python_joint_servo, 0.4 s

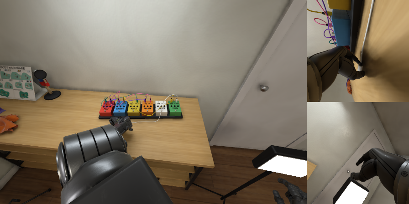R joints 55 60 -94 138 -49 -48 104, 440 -61 331, 68 46 -57, 47 32 82, 15, tips 13 20 105, 13 59 105, 5 36 62, -8 34 55, -18 32 50. L joints -16 33 23 66 -23 -67 44, 169 690 11, -64 30 -70, -39 -92 -4, 15, tips 12 -20 104, 13 -58 105, 6 -37 62, -9 -34 55, -18 -33 50. Torso joints 858. Base. Head 54 42. Camera 101 69 736, 43 61 -66, 81 -58 0
right.servo_j([0.966, 1.051, -1.639, 2.408, -0.852, -0.845, 1.819])
right.gripper.move(0.015)
right.move_thumb(0.013, 0.020, 0.105)
right.move_index(0.013, 0.059, 0.105)
right.move_middle(0.005, 0.036, 0.062)
right.move_ring(-0.008, 0.034, 0.055)
right.move_little(-0.018, 0.032, 0.050)
left.servo_j([-0.274, 0.583, 0.399, 1.148, -0.398, -1.161, 0.772])
left.gripper.move(0.015)
left.move_thumb(0.012, -0.020, 0.104)
left.move_index(0.013, -0.058, 0.105)
left.move_middle(0.006, -0.037, 0.062)
left.move_ring(-0.009, -0.034, 0.055)
left.move_little(-0.018, -0.033, 0.050)
torso.move(0.858)
base.move(0.000, 0.000, 0.000)
head.move(0.950, 0.725)

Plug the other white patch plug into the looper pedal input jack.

right.servo_j([0.967, 1.050, -1.639, 2.408, -0.850, -0.846, 1.817])
right.move_index(0.012, 0.060, 0.105)
left.servo_j([-0.268, 0.583, 0.396, 1.132, -0.401, -1.148, 0.777])
left.gripper.move(0.011)
left.move_thumb(0.013, -0.023, 0.104)
left.move_index(0.013, -0.056, 0.105)
left.move_middle(0.005, -0.036, 0.062)
left.move_little(-0.018, -0.033, 0.049)
